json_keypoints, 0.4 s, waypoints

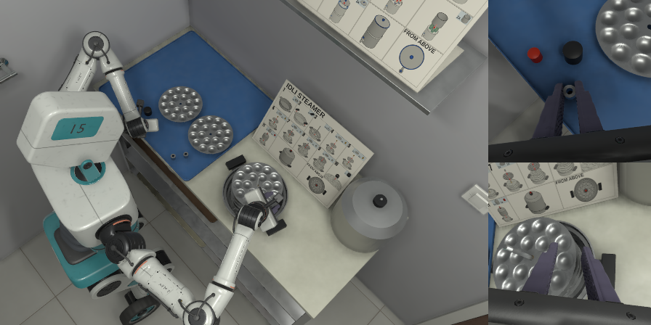R 536 -334 1016, 60 23 -77, -8 -94 -34, 38. L 352 264 863, 27 51 -82, 88 -47 0, 18. Base. Camera 55 -707 2394, 31 35 -88, 82 -57 6
{"right": {"points": [464.0, -361.8, 1108.0, 538.0, -307.0, 1025.7, 533.4, -361.2, 1005.9]}, "left": {"points": [319.6, 203.4, 960.7, 368.8, 255.6, 862.6, 335.3, 273.2, 862.5]}, "base": [0.0, 0.0, 0.000]}

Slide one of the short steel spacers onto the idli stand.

{"right": {"points": [463.9, -361.8, 1107.8, 537.8, -307.0, 1025.5, 533.2, -361.2, 1005.7]}, "left": {"points": [322.9, 192.0, 1005.7, 365.3, 247.3, 907.4, 347.8, 256.9, 907.4]}, "base": [0.2, 0.0, 0.000]}
